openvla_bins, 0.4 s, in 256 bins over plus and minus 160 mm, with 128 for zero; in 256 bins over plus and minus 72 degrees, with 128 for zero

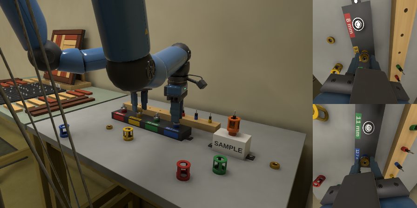R 74 47 797, -1 96 30, 37 -27 89, 31. L -69 14 903, 0 96 29, 84 -16 52, 33. Base. Camera 1203, 0 -95 -30

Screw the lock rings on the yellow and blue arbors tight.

128 128 128 128 126 127 0 128 128 128 128 126 127 0 128 128 128
